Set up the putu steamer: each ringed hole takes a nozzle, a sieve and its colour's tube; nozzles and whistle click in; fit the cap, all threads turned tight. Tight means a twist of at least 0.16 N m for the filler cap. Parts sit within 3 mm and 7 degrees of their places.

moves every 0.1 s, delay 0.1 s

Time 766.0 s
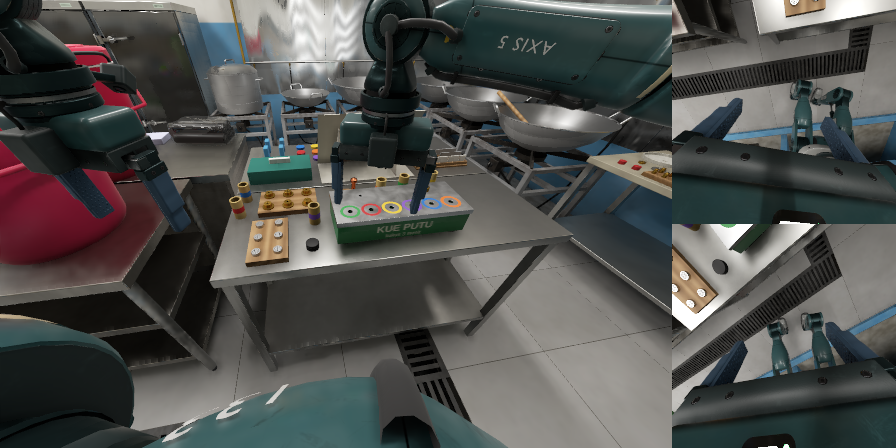C541 R516554327500600501597500478110e582509290 L438547309500600499598500478110e378505265 E512541

hold
B501499501
B504496504
B509491507
B514486511
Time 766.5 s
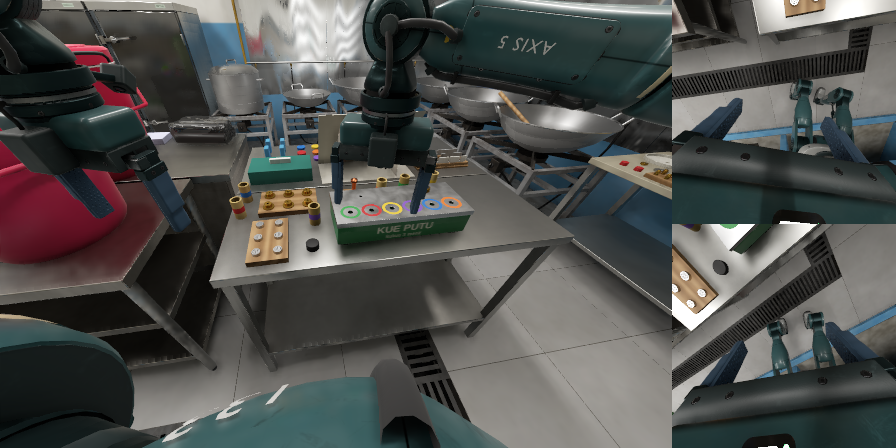C541 R516554327500600501597500478110e582509291 L438547309500600499598500478110e378505265 E512541

B518482514
B521478517
B525475520
B528472523
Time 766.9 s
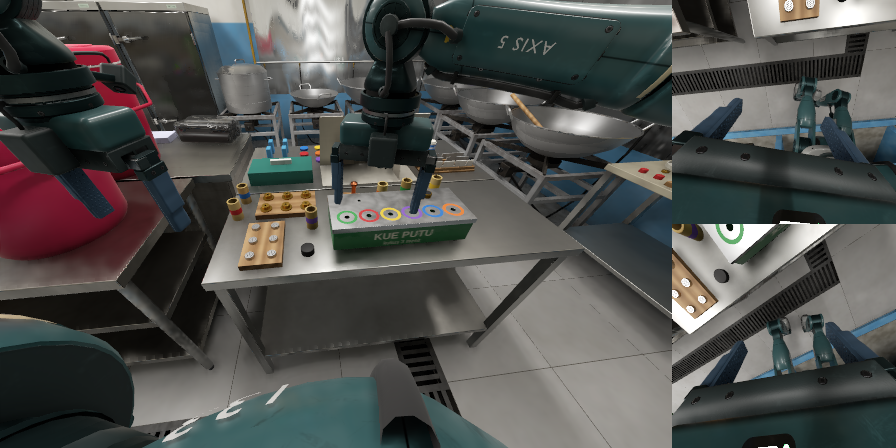C541 R516554327500600501597500478110e582509291 L438547309500600499598500478110e378505265 E512541

B531469525
B534467527
B536466528
B537465529
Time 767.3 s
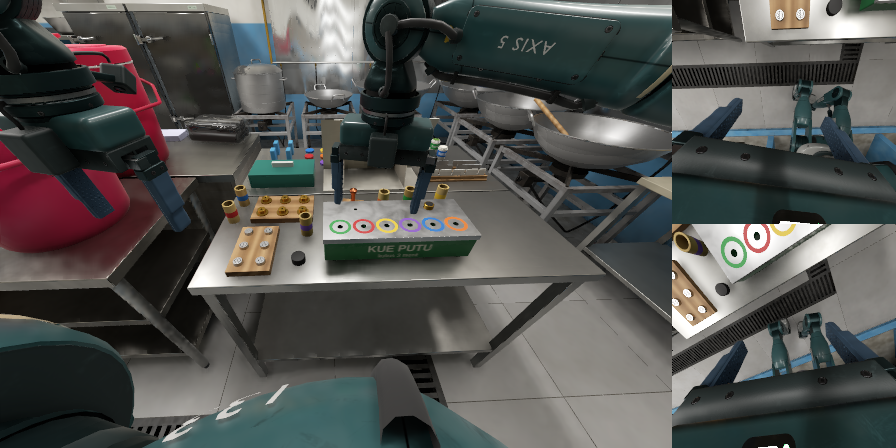C541 R516554327500600501597500478110e582509291 L438547309500600499598500478110e378505265 E512541

B537464530
B537464530
B536464530
B536465529
